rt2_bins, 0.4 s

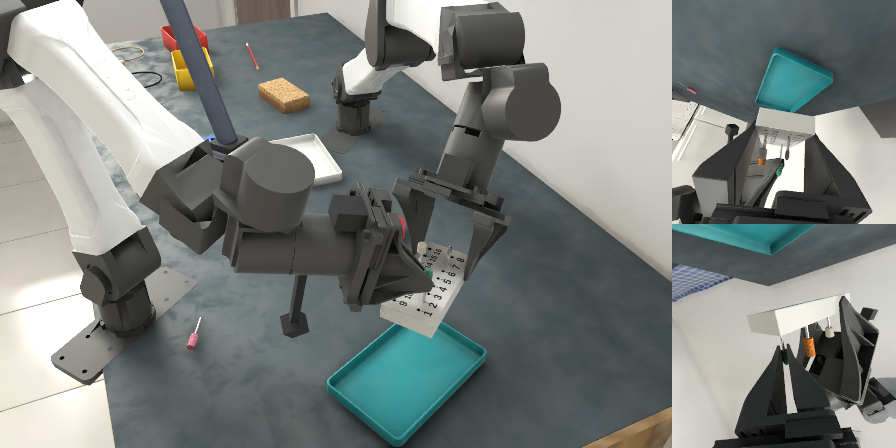R 418 -201 155, 72 65 -22, -66 75 4, 9. L 413 -121 120, -2 -60 -80, 100 -1 -2, 60. Camera 575 -634 578, -41 68 -61, 86 51 0

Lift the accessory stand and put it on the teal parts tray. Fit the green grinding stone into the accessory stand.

0 128 129 126 128 125 128 255 129 128 128 129 127 129 86
